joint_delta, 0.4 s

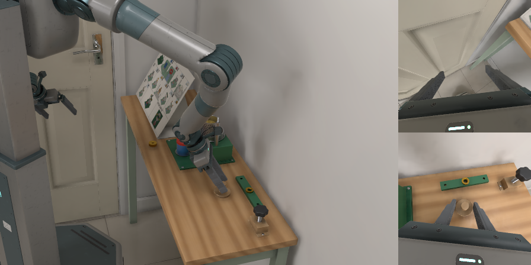R joints 36 75 -109 110 1 -61 -34, 299 -604 41, 30 -45 -84, -83 -56 0, 54. L joints -31 28 -23 114 -18 -48 -101, 317 284 -11, 58 6 -81, 47 -84 27, 128. Torso joints 930. Base. Camera -865 -1281 1059, 71 48 -52, 59 -81 5

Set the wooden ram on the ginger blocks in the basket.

R499497500495501503500465 B500500500
